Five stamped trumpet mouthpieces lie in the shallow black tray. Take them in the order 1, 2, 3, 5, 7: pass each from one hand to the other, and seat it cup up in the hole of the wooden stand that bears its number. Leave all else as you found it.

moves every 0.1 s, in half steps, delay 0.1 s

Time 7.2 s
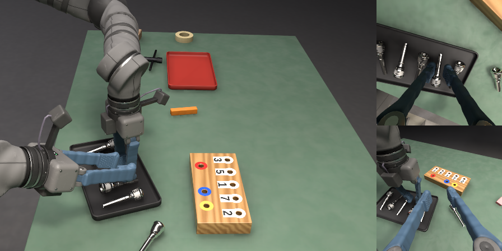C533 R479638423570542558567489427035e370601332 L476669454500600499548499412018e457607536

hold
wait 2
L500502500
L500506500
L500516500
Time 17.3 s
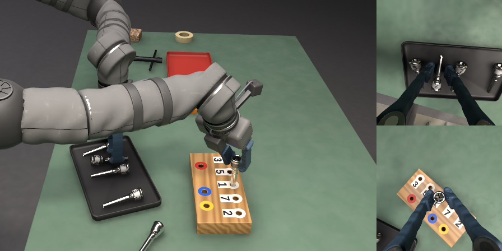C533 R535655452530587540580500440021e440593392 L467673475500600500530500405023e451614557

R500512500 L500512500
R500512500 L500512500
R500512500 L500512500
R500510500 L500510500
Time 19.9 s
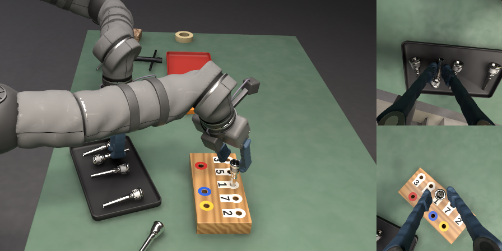C533 R534653451531586541581499441035e438593388 L469669474496600497533498405012e453611557

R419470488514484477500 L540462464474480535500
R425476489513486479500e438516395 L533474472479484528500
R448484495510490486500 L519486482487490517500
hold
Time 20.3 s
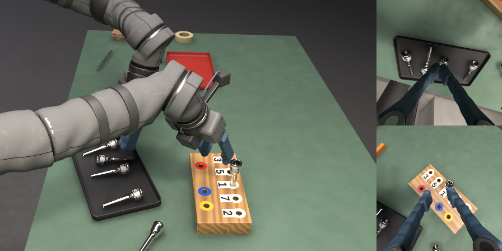C533 R523647449537580547584493446035e429595371 L475662469479596483543493410000e454610555

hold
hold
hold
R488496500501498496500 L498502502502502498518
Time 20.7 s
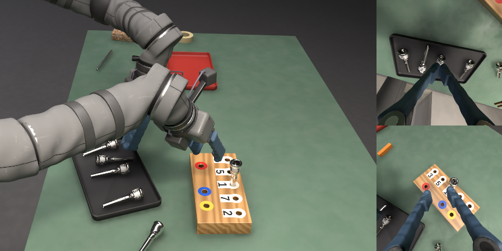C533 R520646449538578550585492448035e427595367 L476661468477595480544492411000e454610555

R471492499504494491500 L495506505503504495500
R441484499509488480500 L492510512508506490500
R416478497513484473500 L487516517511510484500
R394474497518480466500 L482522524516514477500
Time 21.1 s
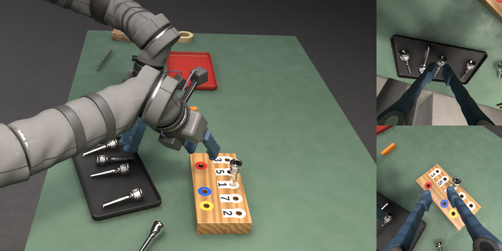C533 R516645449540575552586489450035e424596363 L475662469479596482543493410018e453610555

R383472495520476464500 L478526526520516474500
R382470497520476464500 L481526528520516474500
R387470496520476464500 L482522524518514476500
R410476498515480473500 L487518519513512483500
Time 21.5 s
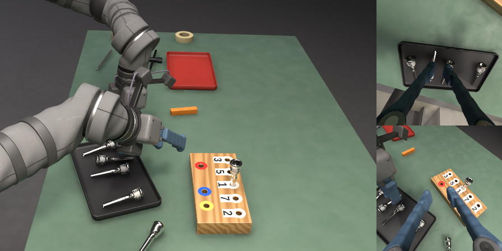C533 R498641448547560564588475459035e407602348 L472666473491599493534496406018e453610557

R436482497513486479500 L492512512510508488500
R465490500 L497506507
hold
hold
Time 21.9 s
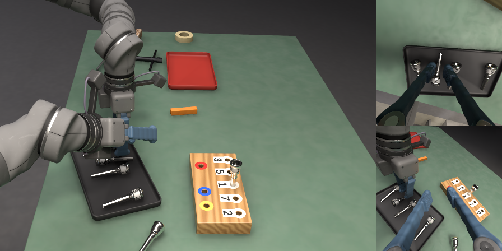C533 R485637448549549572587466464035e394604341 L471668475500600499529499404018e453610557

R500500500500498500500
R500500500 L500500500
hold
hold
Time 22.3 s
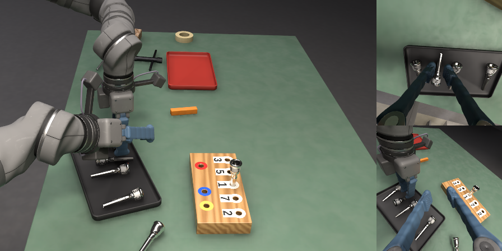C533 R484637448548548573587466465035e394604341 L470668475500600500529500404018e453610557

L500504500
L500508500
L500518500500502500500
L500526500
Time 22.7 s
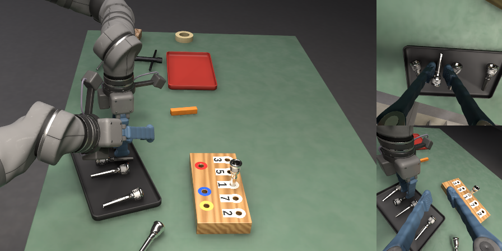C533 R484637448548548573587466465035e394604341 L470669475500600500529500404018e453610557

L498534500e487528496
L498534500
L500530500
L500522500
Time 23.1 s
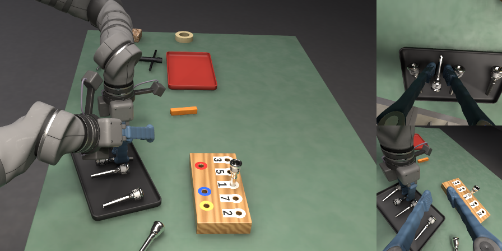C533 R484637448548548573587466465035e394604341 L470674475500600500528500404018e451614557

L502514500
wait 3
L500502500500500500482
hold
hold
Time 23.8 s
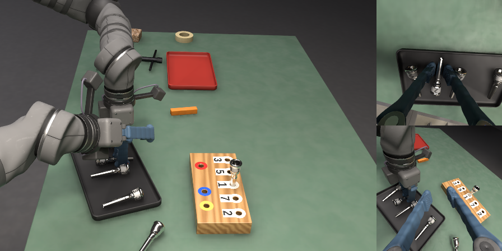C533 R484637448548548573587466465035e394604341 L470676475500600500528500404018e450616556

hold
hold
hold
L500494500
R500500500500500498500 L500482500
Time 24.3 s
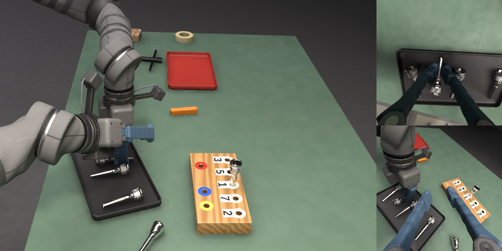C533 R484637448548548573587466465035e394604341 L470677475500600500528500404010e450616556

R500500498501498496500 L503462495498498502500
R497500496501496496500 L510444490494494509500
R497500494501496494500 L523434480487488517500
R497500492500494490500 L533436472480482524500e513476492
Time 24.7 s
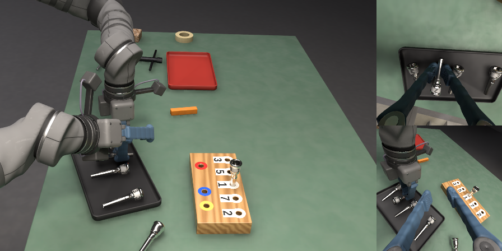C533 R484637448548547574587464466035e393605341 L471672475499600499529499404010e452613557

R495500493502492487500 L540444464475478529500
R494502491501492486500 L543456460473476531500
R494500491501490486500 L547462459471474532500
R492500491501490486500 L547464457471474532500
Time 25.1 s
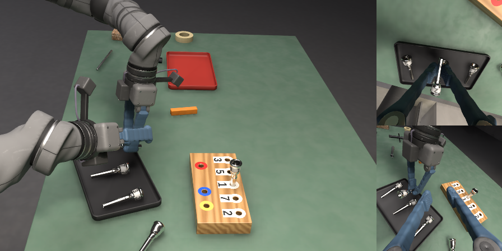C533 R484637447548544576586459469035e391605340 L477662469484598486540493409010e454610555

R494500491501490486500 L549464458471474532500
R497500492502492487500 L547464459471474532500
R499502496500494490500 L547466459473474529500
R503506506501494492500 L546468461472476527500
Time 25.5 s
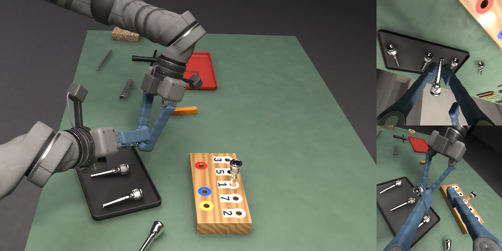C533 R482637445547539579584452474035e388607339 L485656462469589467555489417010e455609550

R504508511501496494500 L539472467478478524500
R506508513 L530478474483484517500
R506504511 L518486485490490512500
L509494492493494505500
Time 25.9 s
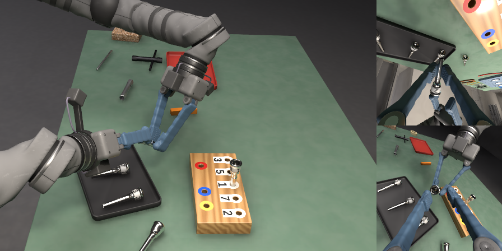C533 R483638446547537580582449476035e388609341 L491651456462579451567487427010e456608545

L504498497
hold
L500498500500500500500
L500500500
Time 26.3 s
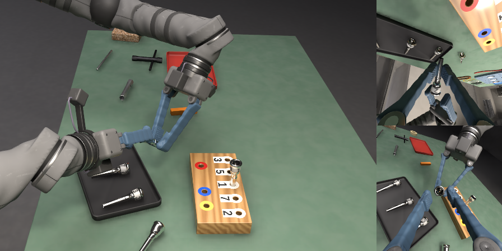C533 R484638447547537580582449476035e389610341 L493651455461576448569487429010e456609545

hold
R503502506 L500500500
R506506513
R512510522e523504512
R517512527
R517510527
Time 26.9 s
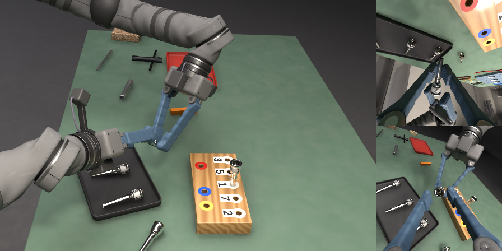C533 R485639449547537580582449476035e391611342 L493651455461576448569487429010e456608544

R512510522
R508506513
hold
hold
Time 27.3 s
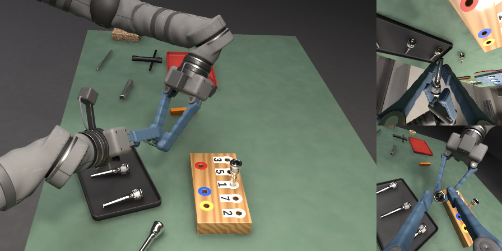C533 R487641453547537580582449476035e394612345 L493651455461576448569487429010e456608544

R500500502500500500465
hold
hold
hold
hold
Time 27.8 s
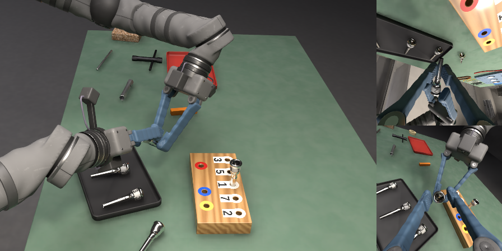C533 R487641453547537580582449476029e395612345 L493651455461576448569487429010e456608544

hold
hold
hold
L500500500500500500510
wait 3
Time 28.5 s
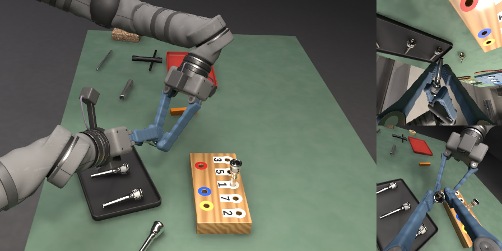C533 R487641453547537580582449476021e395612345 L493651455461576448569487429010e456608544

hold
hold
R497498494 L502496502
R494494487 L505490507
R497490474496502503500 L506484509502502498500
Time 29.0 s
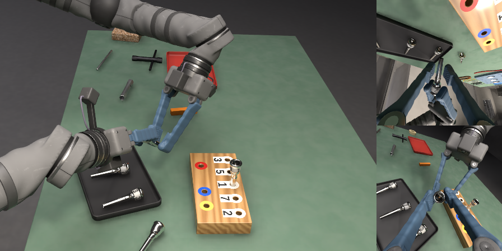C533 R487641453547537580582449476021e395612345 L493650456461576448569487429020e456608544

R509488460494504509500 L504482511505502495500
R534492453489508520500 L494488503510506490500
R565498454487512529500 L484502491516508485500
R588506460482516536500 L471518477522512478500e502498479
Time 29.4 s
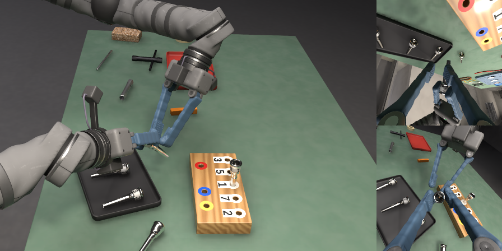C533 R490639446546543577585453475021e394608343 L493648457463579452567487427020e457606545

R601512463479520538500 L459530465528516473500
R607512464477520541500 L452538458531518470500
R610514466477522541500 L449538454533518468500
R610512466477520541500 L449540456533518468500
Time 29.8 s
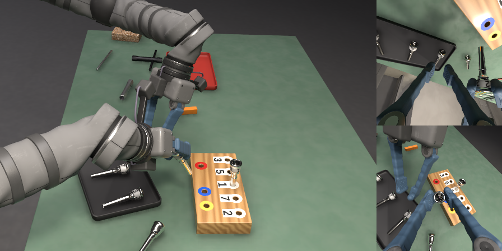C533 R506642440541561567591471471021e407601349 L486653451472591468559489420020e457606541

R610514466477522541500e604442591 L449538456533518468500
R606514466477520539500e603442607 L452538458531518468500
R604516469479520538500e600446626 L454538462527516471500
R590518471480518534500 L461538466524514475500
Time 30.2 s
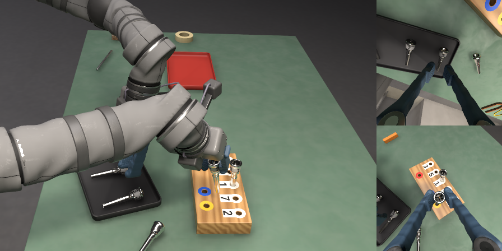C533 R524644434531578555592489463021e425593363 L478659444488599488548495412020e458604532

R573524478483516528500 L471540473519512480500
R550530485487512519500 L478538480514508485500
R529528491 L486534488509504492500
R513522496 L493524493
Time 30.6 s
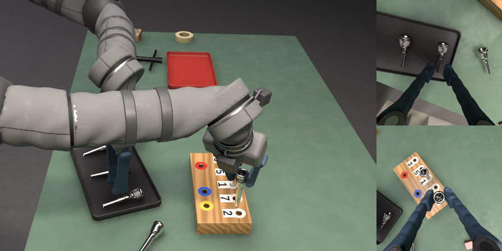C533 R536648431522586546590501456021e438587385 L473666440499600499542499409020e457604523

hold
hold
hold
hold
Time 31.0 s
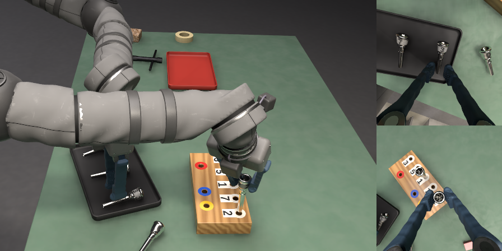C533 R537650430522587545589500455021e440588390 L472668439500600500542500409020e456605521

hold
R500502500 L500502500
R500506500 L500506500500498500500
R500510500 L500510500
R500512500 L500512500
R500512500 L500512500
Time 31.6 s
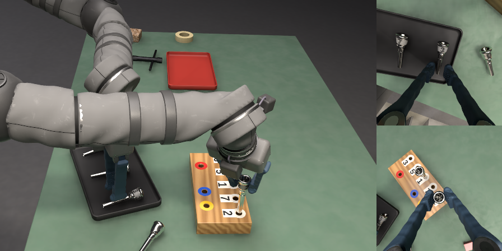C533 R537651430522587545589500455021e440588390 L472669439500600500543500410020e456606521

R500512500 L500512500
R500512500 L500512500
R500512500 L500512500
R500512500 L500512500
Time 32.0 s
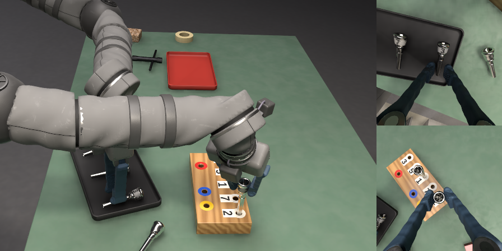C533 R537653430522587545589500455021e440589390 L472671439500600500543500410020e455607521

R498512500 L500512500
R498512500 L500512500
R500512500 L500512500
R500512500 L500512500
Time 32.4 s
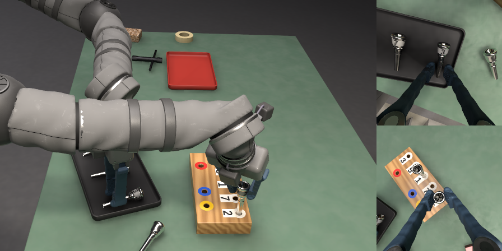C533 R537655430522587545589500455021e440590391 L472673439499600500543500410020e455608520

R500512500 L500512500
R500512500 L500512500
R500512500 L500512500
R500512500 L500512500
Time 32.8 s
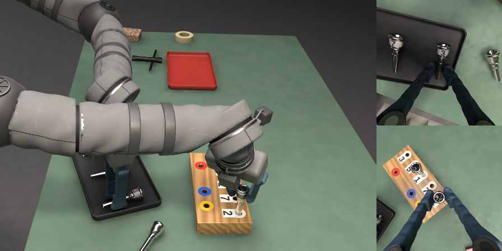C533 R537657430522587545589500455021e440591391 L472675439500600500543500410020e454609520

hold
hold
hold
R500504500500500500514 L500502500500500500480
hold
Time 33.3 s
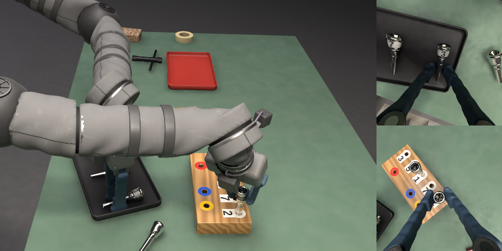C533 R537658430522586545589500455021e440592392 L472676439500600500543500410020e454610520

hold
hold
hold
hold
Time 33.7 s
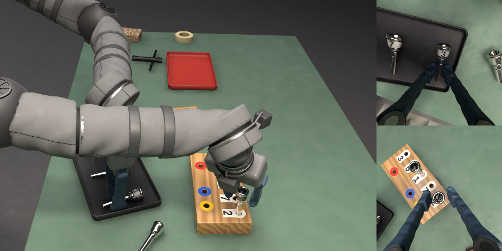C533 R537659430522586545589500455036e440592392 L472677439500600500543500410011e454610520

R500496498 L500494500
R497486494 L500484500
R495472493498500500500 L502466502499500496500e507488505
R491456494498500502500 L505448503501502492500
